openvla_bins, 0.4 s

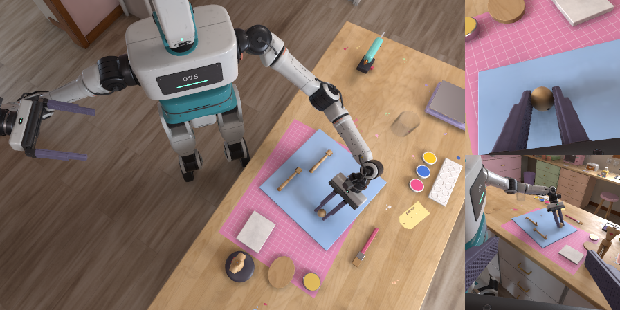R -406 -59 841, 93 12 34, 1 93 -37, 128. L 343 223 1161, -49 67 56, -62 -72 33, 30. Base. Camera 1208, -5 -38 -92

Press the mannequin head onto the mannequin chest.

128 128 128 128 128 128 255 127 119 107 128 128 128 41 128 128 128
